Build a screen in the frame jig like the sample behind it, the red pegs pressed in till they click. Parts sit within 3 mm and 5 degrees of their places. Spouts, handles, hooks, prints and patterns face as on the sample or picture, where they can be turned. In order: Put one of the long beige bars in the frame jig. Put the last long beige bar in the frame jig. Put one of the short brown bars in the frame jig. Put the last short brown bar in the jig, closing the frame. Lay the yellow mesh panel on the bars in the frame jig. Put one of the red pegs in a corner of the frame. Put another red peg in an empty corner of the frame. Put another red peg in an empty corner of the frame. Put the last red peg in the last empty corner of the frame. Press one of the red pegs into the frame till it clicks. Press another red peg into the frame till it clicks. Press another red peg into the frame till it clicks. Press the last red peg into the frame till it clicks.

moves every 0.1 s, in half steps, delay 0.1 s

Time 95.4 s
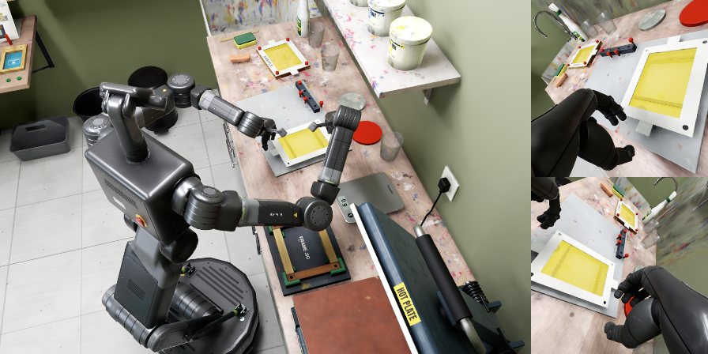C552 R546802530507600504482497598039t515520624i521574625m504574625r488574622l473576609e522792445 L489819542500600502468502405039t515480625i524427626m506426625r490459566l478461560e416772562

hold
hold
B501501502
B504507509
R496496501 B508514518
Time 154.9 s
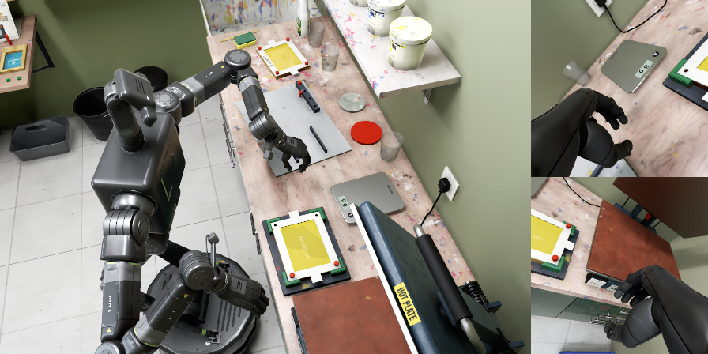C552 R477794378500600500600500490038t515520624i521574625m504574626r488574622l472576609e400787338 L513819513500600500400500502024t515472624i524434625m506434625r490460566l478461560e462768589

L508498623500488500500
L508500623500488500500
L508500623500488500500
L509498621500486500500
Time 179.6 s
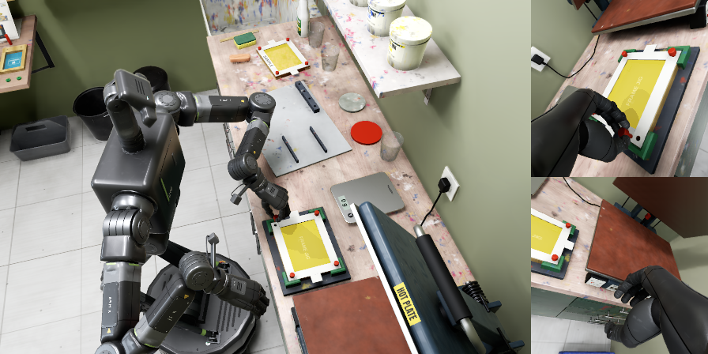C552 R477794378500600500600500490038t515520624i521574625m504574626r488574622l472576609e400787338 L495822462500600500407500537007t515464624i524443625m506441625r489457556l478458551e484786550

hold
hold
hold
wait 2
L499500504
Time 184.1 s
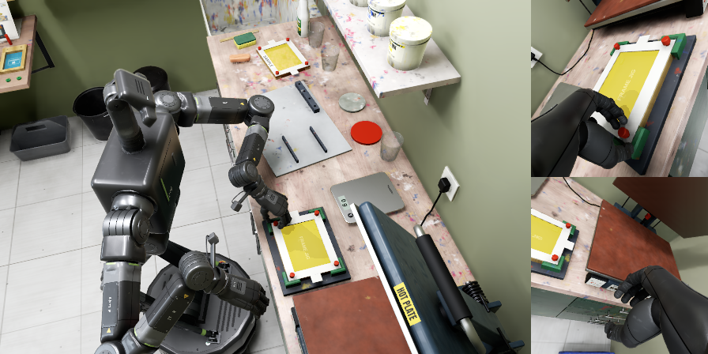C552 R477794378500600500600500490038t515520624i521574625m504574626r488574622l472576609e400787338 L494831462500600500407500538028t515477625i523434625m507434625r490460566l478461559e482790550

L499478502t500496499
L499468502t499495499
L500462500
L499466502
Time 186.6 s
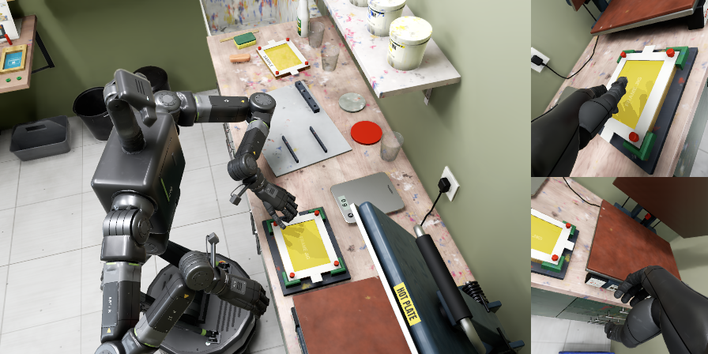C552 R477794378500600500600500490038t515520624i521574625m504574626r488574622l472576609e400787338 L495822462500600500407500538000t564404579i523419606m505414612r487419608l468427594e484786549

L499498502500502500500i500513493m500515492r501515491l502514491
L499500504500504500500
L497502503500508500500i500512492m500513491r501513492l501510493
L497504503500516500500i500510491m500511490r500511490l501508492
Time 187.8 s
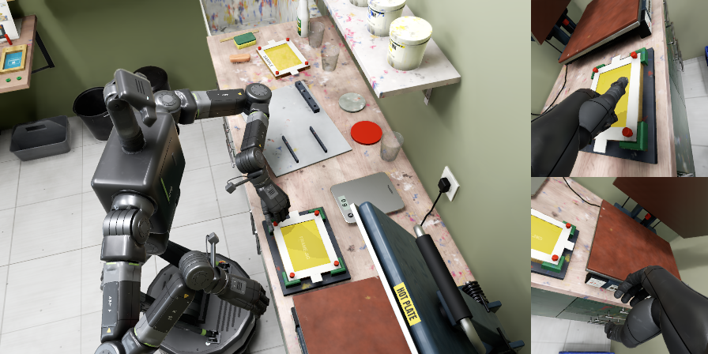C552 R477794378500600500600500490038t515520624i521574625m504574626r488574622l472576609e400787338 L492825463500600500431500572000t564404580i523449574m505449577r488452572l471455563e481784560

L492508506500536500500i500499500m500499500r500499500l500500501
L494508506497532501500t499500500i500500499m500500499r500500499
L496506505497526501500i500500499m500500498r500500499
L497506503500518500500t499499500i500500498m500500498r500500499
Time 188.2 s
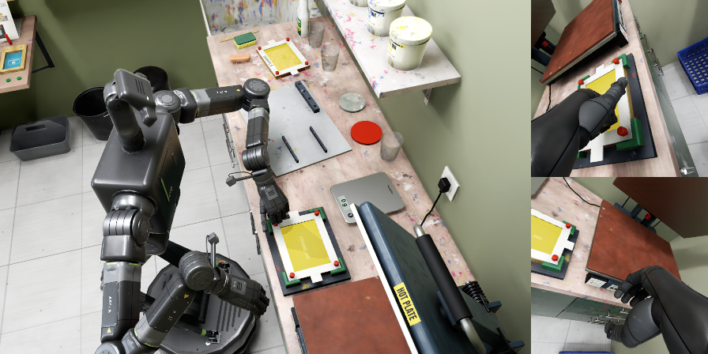C552 R477794378500600500600500490038t515520624i521574625m504574626r488574622l472576609e400787338 L491827464500600500452500588000t564404580i522450570m505450573r488453569l471455562e479782564

L497504501500512500500t497498499m500500498r500500499
Lt498499499i500500497m500500497r500500498l500500499
L499502504t499500500m500500497r500500498
L499504504t499500500i500500497m500500497r500500498l500500499
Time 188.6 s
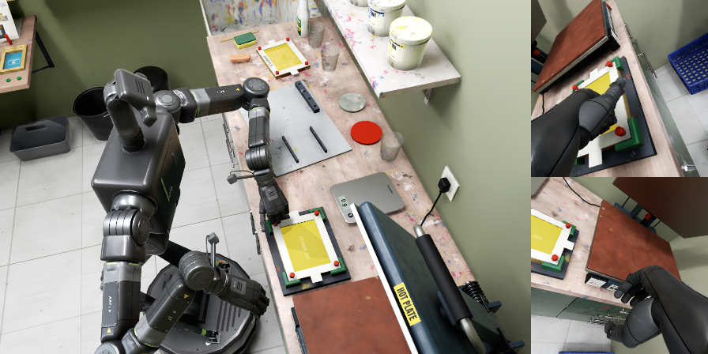C552 R477794378500600500600500490038t515520624i521574625m504574626r488574622l472576609e400787338 L491828464500600500458500591000t561402579i522450568m505450571r488453567l471455561e479782565

L499508502t497499500m500500497r500500498l500500499
L501510503i500500498m500500497r500500498
L499512502t497499499i500500498m500500497r500500498l500500499
L499514502t497499499i501500498m500500497r500500498l500500499
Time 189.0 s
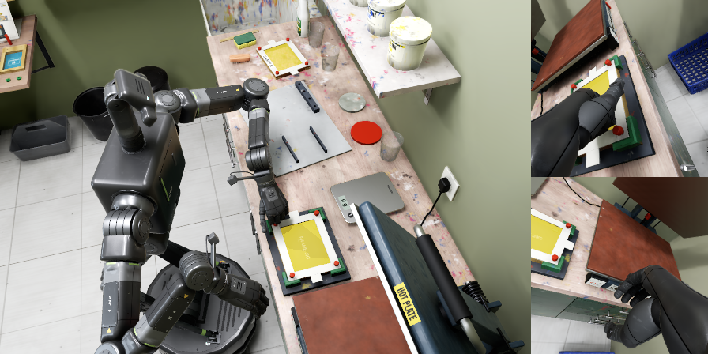C552 R477794378500600500600500490038t515520624i521574625m504574626r488574622l472576609e400787338 L491830464500600500458500591000t559402579i522450565m505450567r488453565l471455560e478783565

L499514502t497499499i501500498r500500498
L499514502t497499499i500500498m500500497r500500498l500500499
L499510502i500500498r500500498l500500499
L499508502i500500498m500500497r500500498
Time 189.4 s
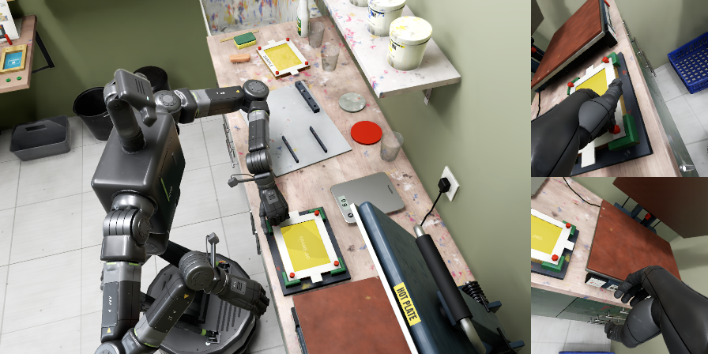C552 R477794378500600500600500490038t515520624i521574625m504574626r488574622l472576609e400787338 L491833464500600500458500591000t555400578i523450563m505451564r488453562l471455559e478785565

Li500500498r500500498l500500499
Li500500498m500499497r500500498
Li500500498m500499497l500500499
Li500499498r500500498l500500499
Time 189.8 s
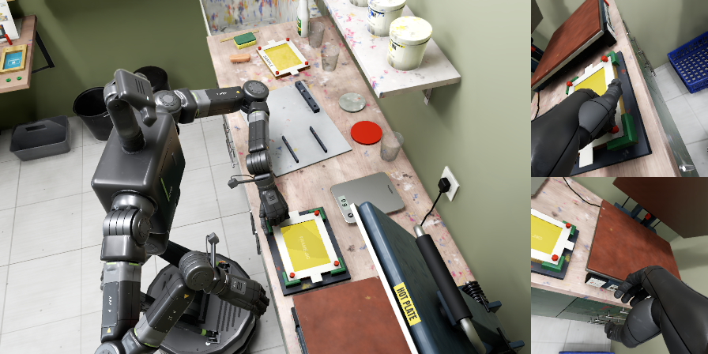C552 R477794378500600500600500490038t515520624i521574625m504574626r488574622l472576609e400787338 L491834464500600500458500591000t554400578i523451561m505452562r488453560l471455558e478785565

Li500499498m500499497
L499500504i500499498m500499497r500500498l500500499
L499508504i500499498
L499516504i500499498m500499497r500499498l500500499
L499520502i500499498r500499498
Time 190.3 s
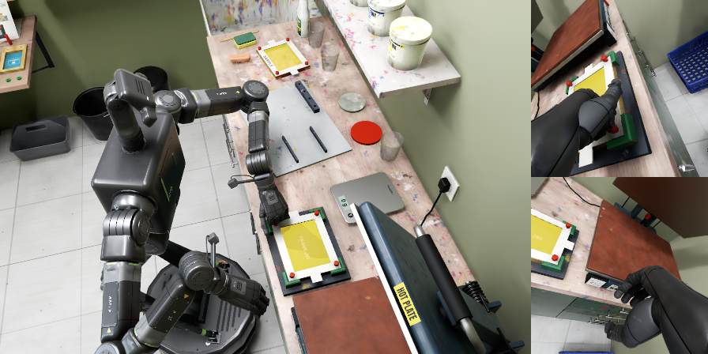C552 R477794378500600500600500490038t515520624i521574625m504574626r488574622l472576609e400787338 L491834464500600500458500591000t554400578i523452560m505453559r488454558l471455556e477785565

L502516501i500499498m500499497l500500499
L504516501i500499498r500499498
L503522505i500499498m500499497l500500499
L503526505i501499498r500499498
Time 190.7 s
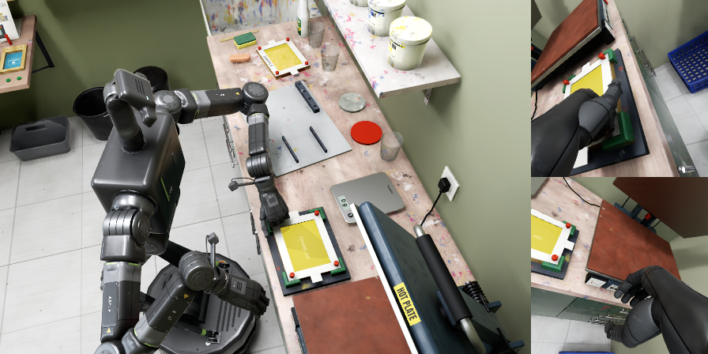C552 R477794378500600500600500490038t515520624i521574625m504574626r488574622l472576609e400787338 L491837463500600500458500591000t554400578i523452559m505454558r488454557l471455555e477787565

L503528505502500501500i501499498m500499497l500500499
L502532507i500499498r500499498
L503538509i500499498m501499497
L503540511i500499498r500499498l500500499
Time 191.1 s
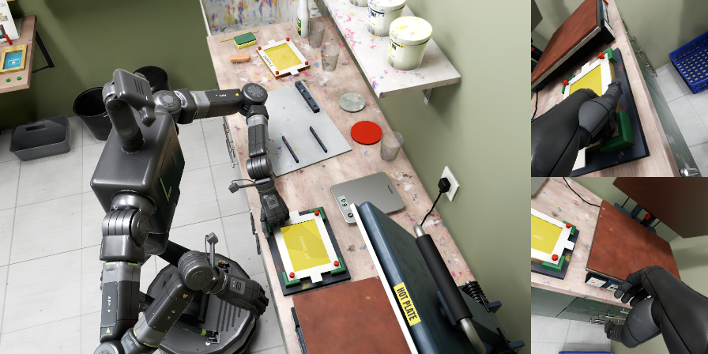C552 R476794378500600500600500490038t515520624i521574625m504574626r488574622l472576609e400787338 L492839463502600498459502591000t554400578i523453557m505455554r488455556l471455554e477789564

L502542513
Lm500498500r499499498
Ll500500499
Lr500499498
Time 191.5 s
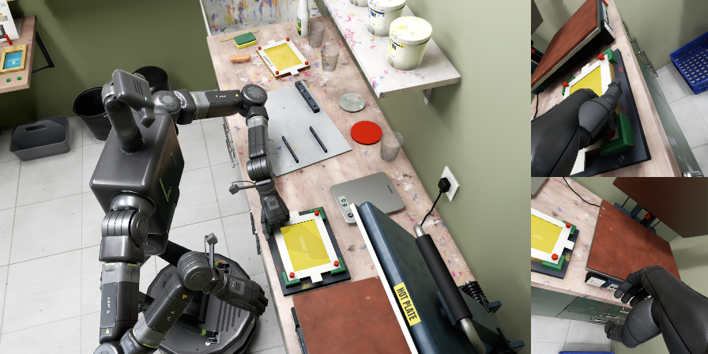C552 R476794378500600500600500490038t515520624i521574625m504574626r488574622l472576609e400787338 L492839462503600498459503591000t554400578i523454556m505456551r487456555l471455553e477789564

Lr500499498
Lr500499498l500500499
L498536518r500499498
L494526519r500499498
L492514518r500499498e498496506
L491502516r500499498l500500499e501490504
L492490512r500499498
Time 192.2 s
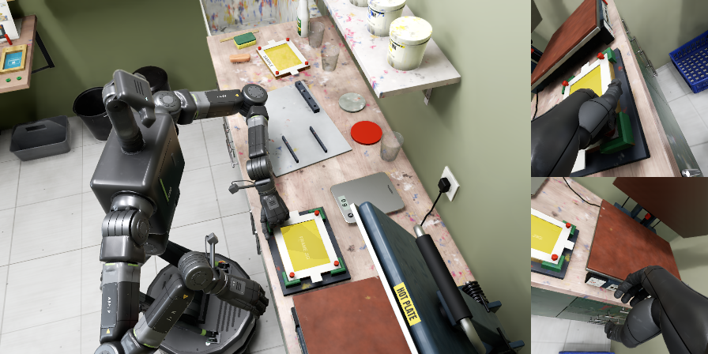C552 R477794378500600500600500490038t515520624i521574625m504574626r488574622l472576609e400786338 L492839463502600499459502591000t554400578i523454556m505456553r488456553l471455552e477788564

L494478504r500499498
L504472501
L518476504r500499498l500500499
L542480512
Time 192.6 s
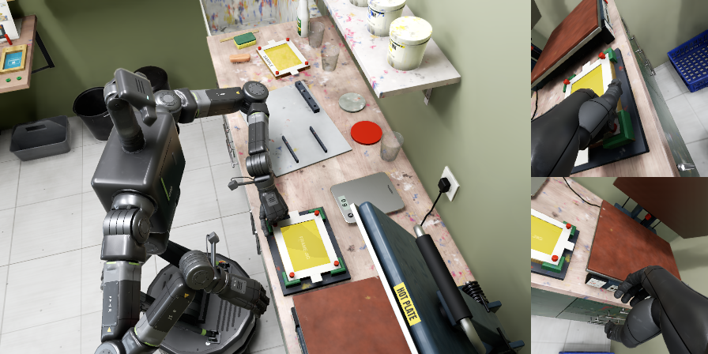C552 R477794378500600500600500490038t515520624i521574625m504574626r488574622l472576609e400787339 L491836464500600500458500591000t554400578i523454556m505456553r488457552l471456551e477786565

L575478522r500499498
L602480529
L617484534r499499498l500500499
L611494532
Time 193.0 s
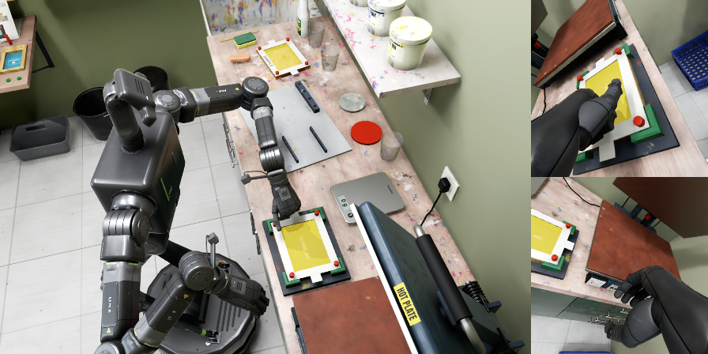C552 R477794378500600500600500490038t515520624i521574625m504574626r488574622l472576609e400787339 L504832467500600500458500591000t554400578i523454556m505456553r488457550l471456550e478781566

L599504526r500499498
L570512519r500499498
L541516511r500499498l500500499e505500491
L516516508r500499498
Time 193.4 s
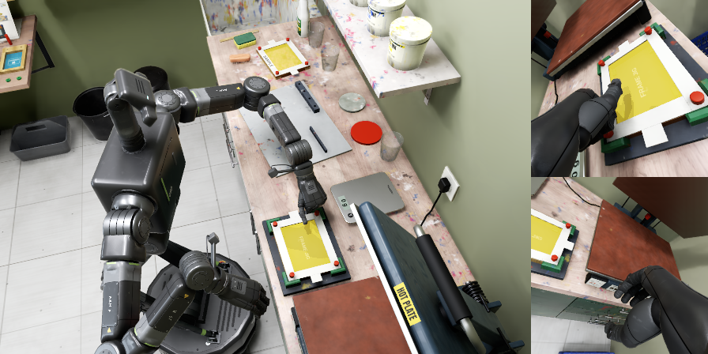C552 R477794378500600500600500490038t515520624i521574625m504574626r488574622l472576609e400787338 L524832472499600500458500591000t554400578i523454556m505456553r488458549l471456550e480780564

L503516505r500499498
L499516502
L499516502l500500499
L499516502
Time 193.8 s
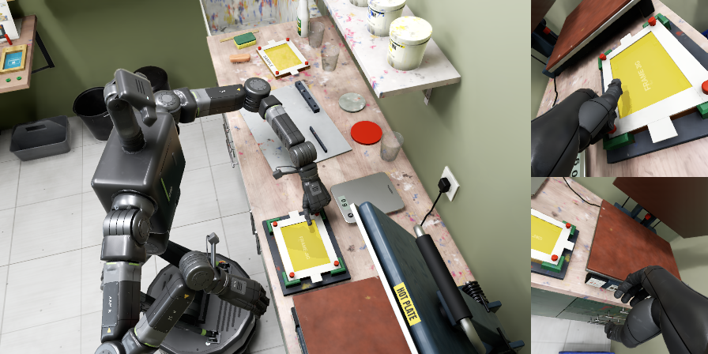C552 R477794378500600500600500490038t515520624i521574625m504574626r488574622l472576609e400787338 L526836473500600500458500591000t554400578i523454556m505456553r488458547l471457549e480781563

L499518502
L499522504
L501528504
L502532507
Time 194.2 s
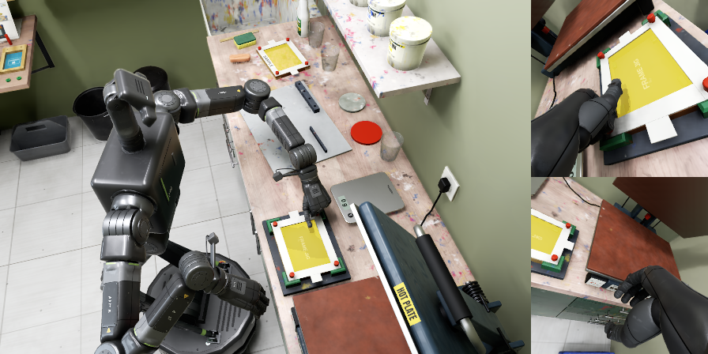C552 R477794378500600500600500490038t515520624i521574625m504574626r488574622l472576609e400787338 L526838472501600500458501591000t554400578i523454556m505456552r488458547l471457548e480782563

L502532507
L501536509
L501538511
L500540513
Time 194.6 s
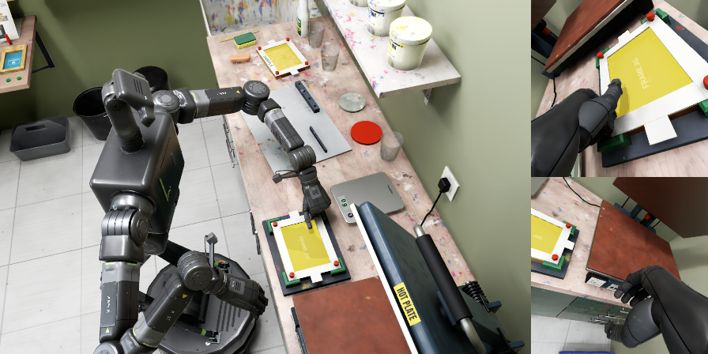C552 R476794378500600500600500490038t515520624i521574625m504574626r488574622l472576609e400787338 L527839472502600499459502591000t554400578i523454556m505456550r488458547l471457548e480783562

hold
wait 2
L496528511
L494518511
L494506511
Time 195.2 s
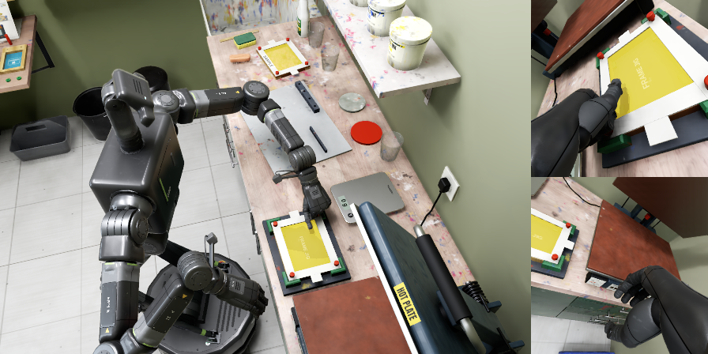C552 R476794378500600500600500490038t515520624i521574625m504574626r488574622l472576609e400787338 L527839472503600499459502591000t554400578i523454556m505456550r488458547l471457548e479784562

L495494509
L496482507
L497472501
L501474492l500500499
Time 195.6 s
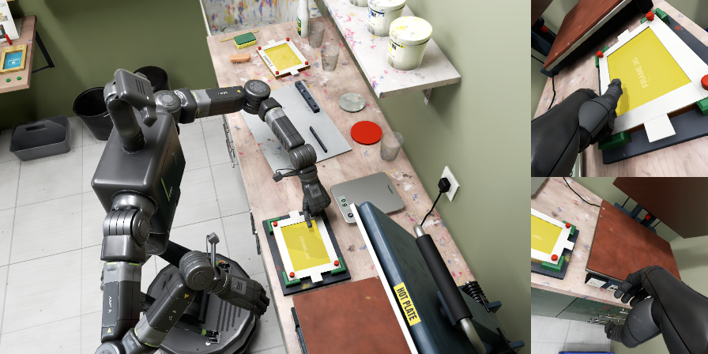C552 R477794378500600500600500490038t515520624i521574625m504574626r488574622l472576609e400787338 L526838473500600500458500591000t554400578i523454556m505456553r488458547l471457548e479783563

L503482478
L511486453e523492457
L517484428e530490434
L523484411e531492418
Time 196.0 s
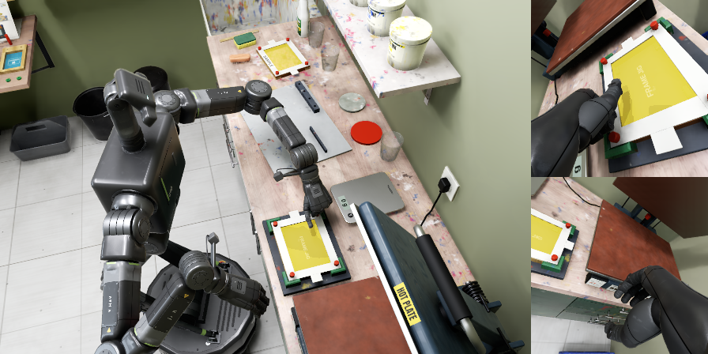C552 R477794378500600500600500490038t515520624i521574625m504574626r488574622l472576609e400787338 L527834468500600500458500591000t554400578i523454556m505456553r488458547l471457547e482781559

L523484404l500499499e528494408
L523486404e524494402
L523488404e518494399
L524496407e511496396
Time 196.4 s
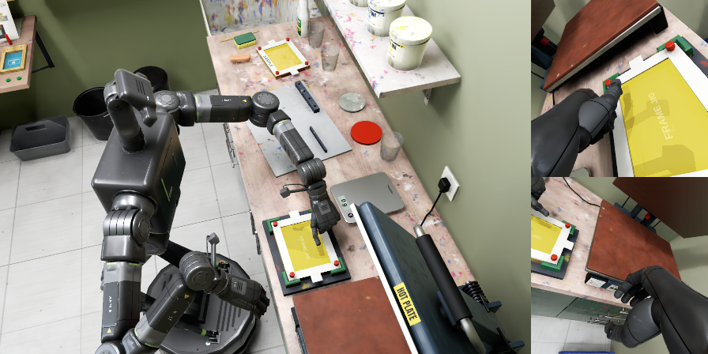C552 R477794378500600500600500490038t515520624i521574625m504574626r488574622l472576609e400787338 L531832452499600500458499591000t554400578i523454556m505456553r488458547l471457547e488779541

L522504408
L520508418
L515512435
L508512463
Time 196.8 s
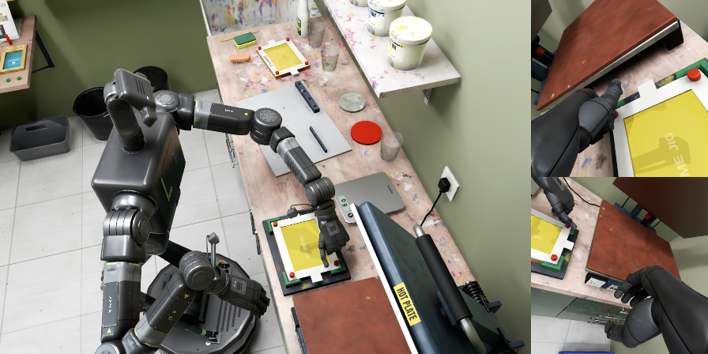C552 R477794378500600500600500490038t515520624i521574625m504574626r488574622l472576609e400786338 L537832431499600500458499591000t554400578i523454556m505456553r488458547l471457547e489779521

L504510482
L501512496
L500516500
L499516502
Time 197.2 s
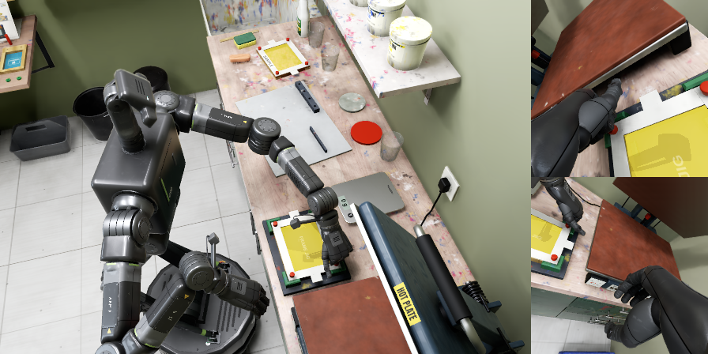C552 R477794378500600500600500490038t515520624i521574625m504574626r488574622l472576609e400786338 L538834425500600500458499591000t554400578i523454556m505456553r488458547l471457547e488780513

L499514502
L499516504
L499518504
L500526506
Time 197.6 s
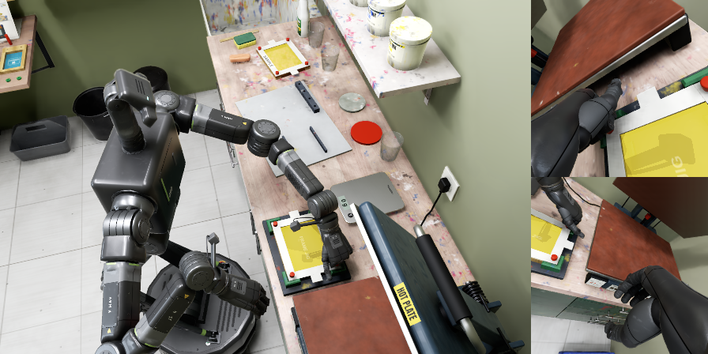C552 R477794378500600500600500490038t515520624i521574625m504574626r488574622l472576609e400786338 L538837425500600500458500591000t554400578i523454556m505456552r488458547l471457547e487782513

L502528507
L501530509
L501534511
L501538511
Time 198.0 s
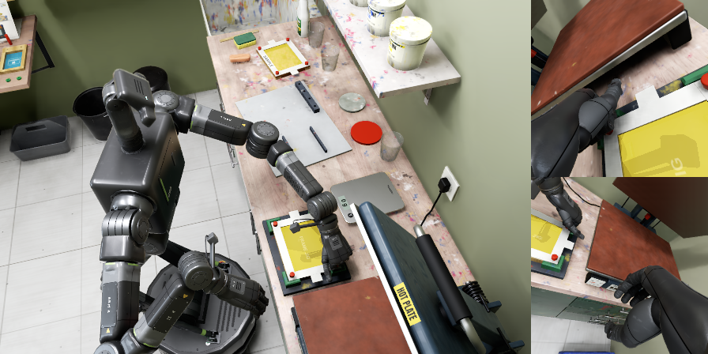C552 R476794378500600500600500490038t515520624i521574625m504574626r488574622l472576609e400786338 L539839425501600499459502591000t554400578i523454556m505456551r488458547l471457547e486783512

L503540511
L500540513
hold
hold
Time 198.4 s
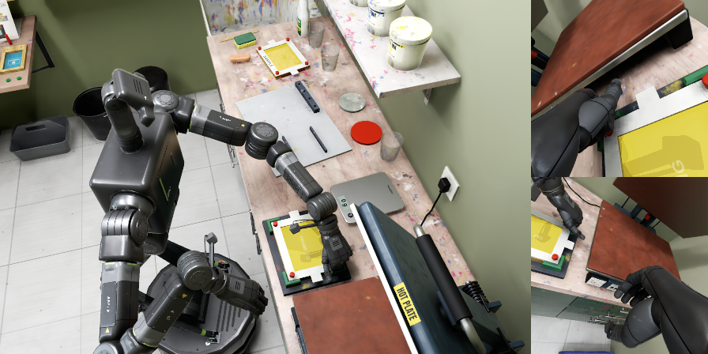C552 R476794378500600500600500490038t515520624i521574625m504574626r488574622l472576609e400786338 L539839424503600498459503591000t554400578i523454556m505456550r488458547l471457547e486784511

L498528514
L496518513
L494506511
L495494509
L496482507e507482504
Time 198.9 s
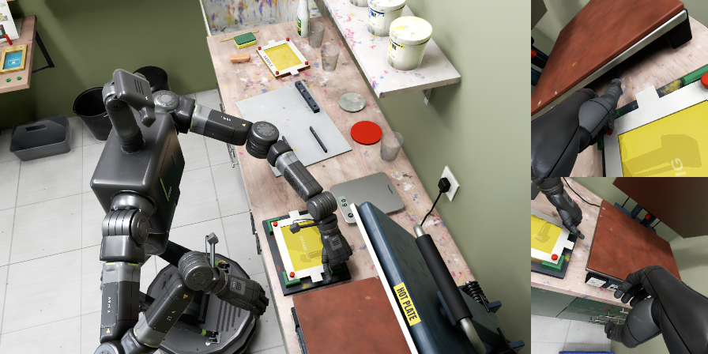C552 R477794378500600500600500490038t515520624i521574625m504574626r488574622l472576609e400787338 L539839425501600500458501591000t554400578i523454556m505456551r488458547l471457547e487783512

L494472504e506480506
L485472499
L468476494
L435480487
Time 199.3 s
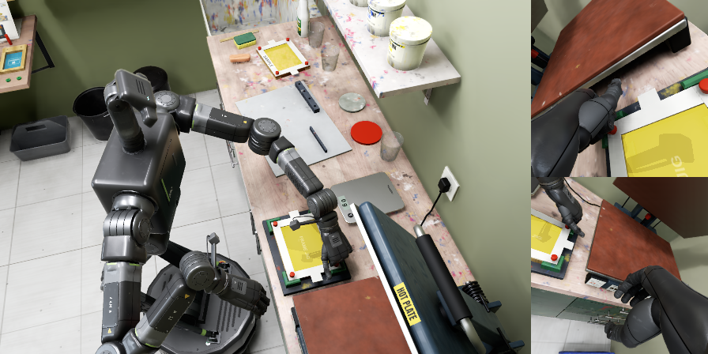C552 R477794378500600500600500490038t515520624i521574625m504574626r488574622l472576609e400786338 L538835425500600500458500591000t554400578i523454556m505456553r488458547l471457547e488780514

L406478480
L384480475
L381486472e502494507
L392500475e501496498
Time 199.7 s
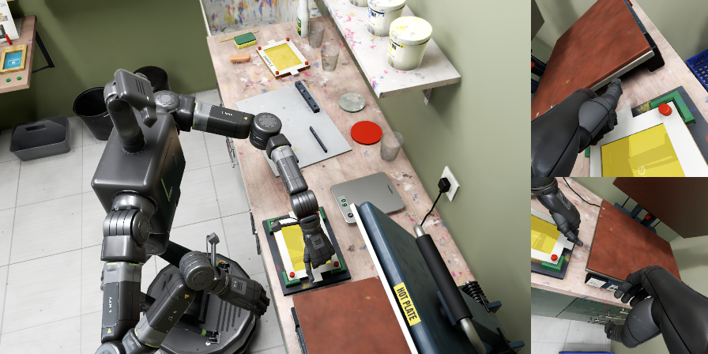C552 R477794378500600500600500490038t515520624i521574625m504574626r488574622l472576609e400786338 L522831421500600500458500591000t554400578i523454556m505456553r488458547l471457547e489779519

L414510480
L447516489
L472514495
L489516501
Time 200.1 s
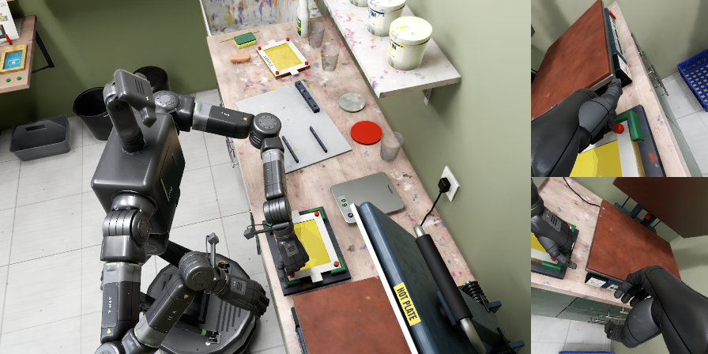C552 R477794378500600500600500490038t515520624i521574625m504574626r488574622l472576609e400786338 L504833417500600500458500591000t554400578i523454556m505456553r488458547l471457547e488780518

L496518501
L499518502
L501514503
L501514503
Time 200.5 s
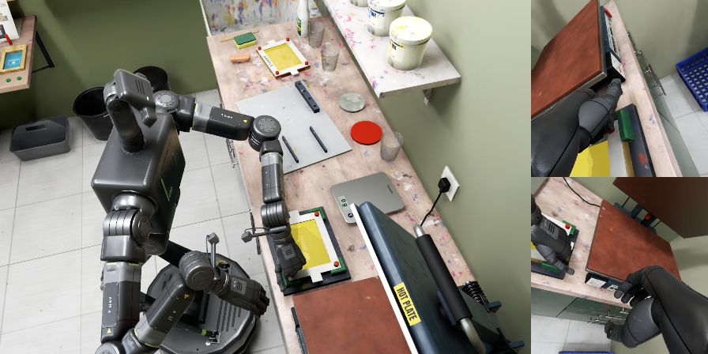C552 R477794378500600500600500490038t515520624i521574625m504574626r488574622l472576609e400786338 L503837417500600500458500591000t554400578i523454556m505455553r488458547l471457547e488782517

L501518503
L503526503
L504530506
L506528506
